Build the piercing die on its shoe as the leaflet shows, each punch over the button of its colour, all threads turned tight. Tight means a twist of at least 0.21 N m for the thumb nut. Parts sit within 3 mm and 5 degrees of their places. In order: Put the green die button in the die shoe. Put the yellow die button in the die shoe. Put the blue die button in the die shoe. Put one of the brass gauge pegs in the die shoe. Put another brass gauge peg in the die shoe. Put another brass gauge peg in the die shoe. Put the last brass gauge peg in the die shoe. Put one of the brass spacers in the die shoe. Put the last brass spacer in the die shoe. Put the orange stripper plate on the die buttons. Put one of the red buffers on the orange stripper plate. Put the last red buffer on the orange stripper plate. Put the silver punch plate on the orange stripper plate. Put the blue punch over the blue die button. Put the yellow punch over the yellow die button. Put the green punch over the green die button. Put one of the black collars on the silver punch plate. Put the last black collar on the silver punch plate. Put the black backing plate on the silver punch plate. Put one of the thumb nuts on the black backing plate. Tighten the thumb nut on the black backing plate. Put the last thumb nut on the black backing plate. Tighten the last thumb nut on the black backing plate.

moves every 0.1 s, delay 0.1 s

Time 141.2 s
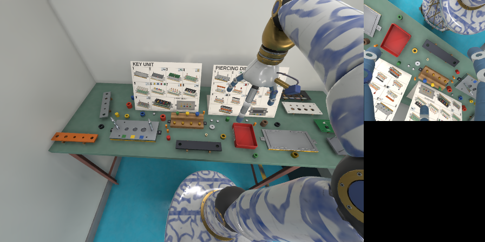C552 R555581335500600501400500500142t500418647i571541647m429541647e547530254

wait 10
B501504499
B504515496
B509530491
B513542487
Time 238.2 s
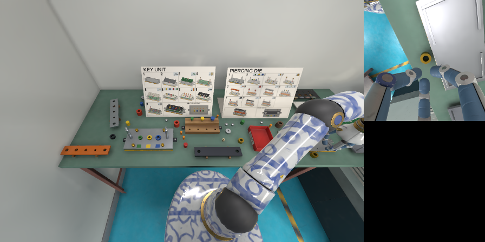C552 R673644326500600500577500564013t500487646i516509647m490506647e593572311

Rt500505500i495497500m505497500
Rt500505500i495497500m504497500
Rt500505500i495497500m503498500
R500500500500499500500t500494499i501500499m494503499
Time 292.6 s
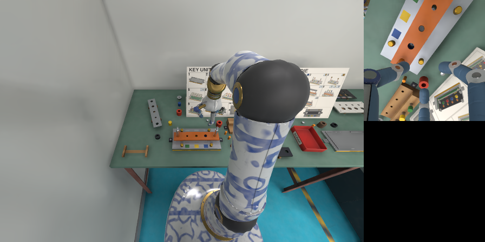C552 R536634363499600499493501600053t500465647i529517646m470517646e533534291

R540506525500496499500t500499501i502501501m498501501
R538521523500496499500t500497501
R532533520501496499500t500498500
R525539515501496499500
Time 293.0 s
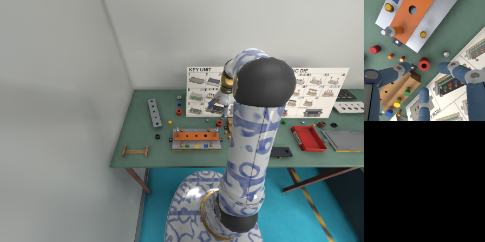C552 R552638373499600499487501599051t500466647i529517647m471516647e536539301

R514539508501497499500
R505536503
R500528500
R499519500501500500500
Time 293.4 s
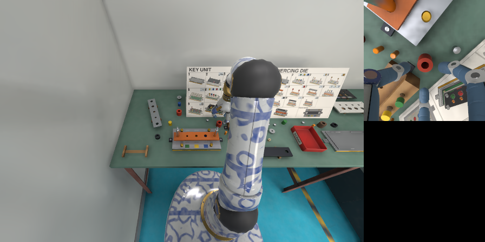C552 R557654376500600499484501599052t500466646i529517647m471517647e539545311

R500509500
hold
R500500499
hold
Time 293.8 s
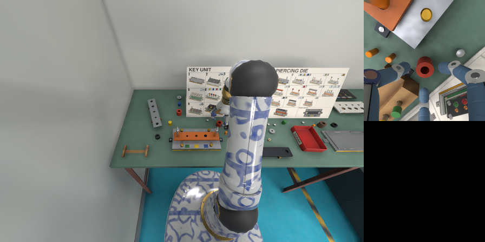C552 R557657376500600500484500599052t500466646i529517647m471517647e539547313

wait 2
R500506501
R501512501t500502500i497499500m503499500
R501515501i497498499m504498499
R500513500t500510498i488493496m513493496
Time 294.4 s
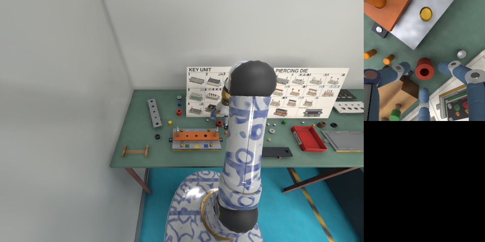C552 R557660376500600500484500599051t500466646i529517647m471517647e539548315

R499511500t500503500i498499500m502499500
R499508500t500507498i492495498m508495497
Rt500498501i504502502m496502502
hold
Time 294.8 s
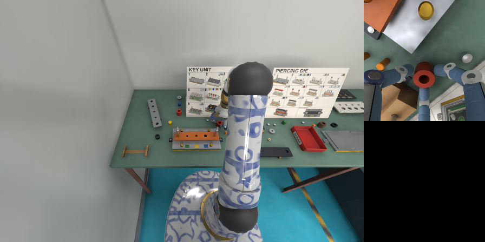C552 R557665376500600500484500599036t500473646i522513645m478512645e539550317

Rt500500502i501501502m499501502
Rt500504501i497498501m503498501
Rt500505500i496498500m505497500
Rt500506500i495497500m505497500
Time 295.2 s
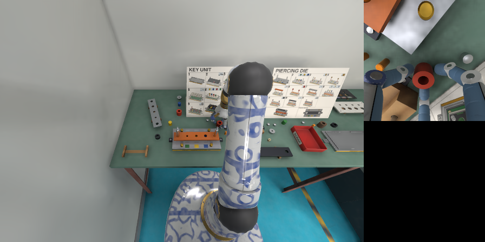C552 R557665376500600500484500599037t500474647i523513647m478513647e539550317

Rt500506500i495497500m505497500
Rt500501499i499499499m502499499
Rt500509496i489494494m512493494
Rt500517491i479488487m522487487
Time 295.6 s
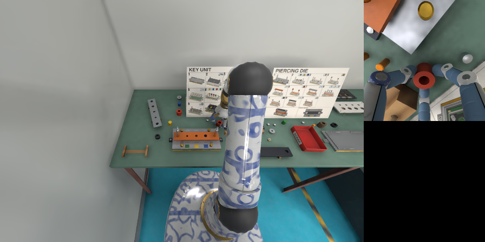C552 R557665376500600500484500599030t500477648i520512647m481511648e539550317

Rt500523488i472484482m528484481
Ri473485483m527484482
hold
Ri474485484
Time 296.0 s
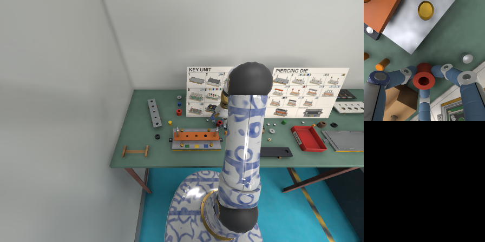C552 R557665376500600500484500599026t500479646i518511646m483511646e539550317

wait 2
R501496500
R501491500
R500482500
R499473499
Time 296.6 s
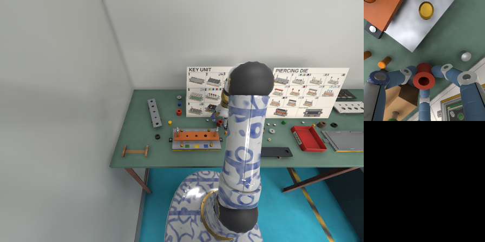C552 R557663376500600500484500599026t500479646i518511646m483511646e539549316

R498463495
R496458490
R492458482
R488461474
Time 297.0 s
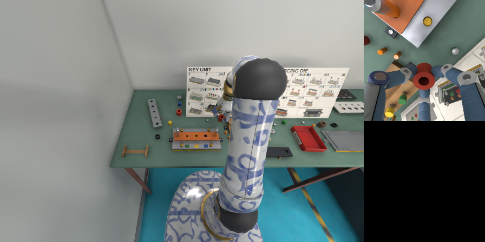C552 R556647374500600500484500599026t500479646i518511646m483511646e538543308

R486464470
R486466468m526483482
R485468467
R485471468
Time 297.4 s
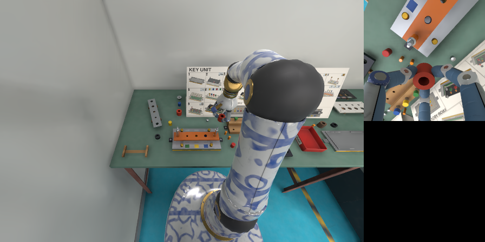C552 R550632361500600501484499599026t500479646i518511646m482511646e537534291

R487485472
R490500479
R495509489
R498512495
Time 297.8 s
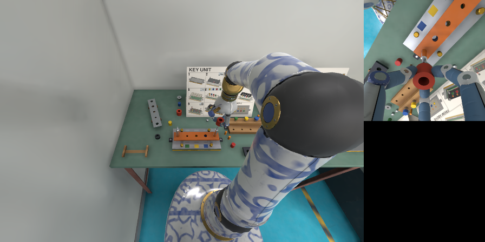C552 R545628351500600500484500599026t500479646i518511646m482511646e538531277

R500508499
R500503500
hold
hold
R500506501
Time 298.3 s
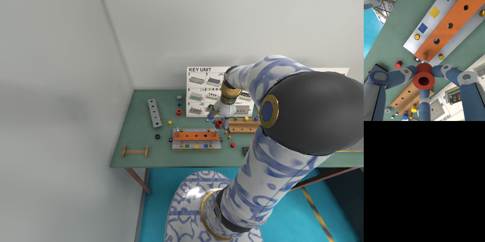C552 R545630350500600500484500599026t500479646i518511646m482511646e538531278

R499511501
R499514501
R500513500m526482482
R500512500
